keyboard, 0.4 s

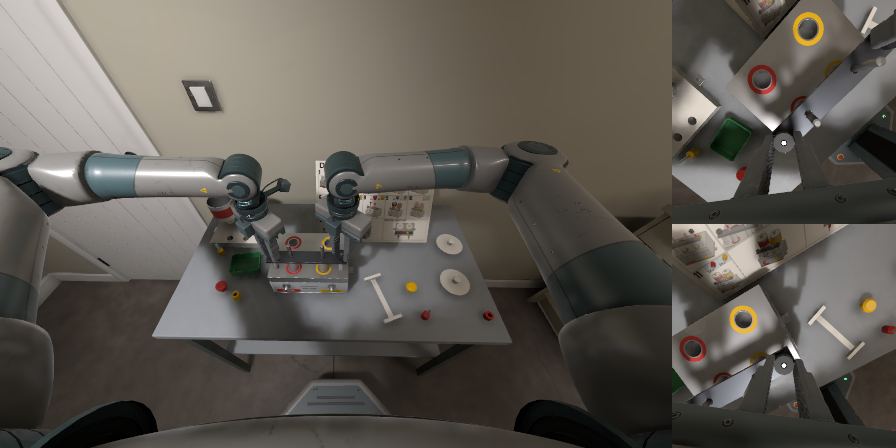R 15 517 347, 0 100 0, 78 0 -62, 29. L -181 524 349, 0 100 0, 78 0 -62, 29. Base. Head 0 49. Camera 702, 0 75 66, 100 0 0

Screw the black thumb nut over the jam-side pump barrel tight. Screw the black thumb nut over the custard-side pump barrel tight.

R> x29 L> x29
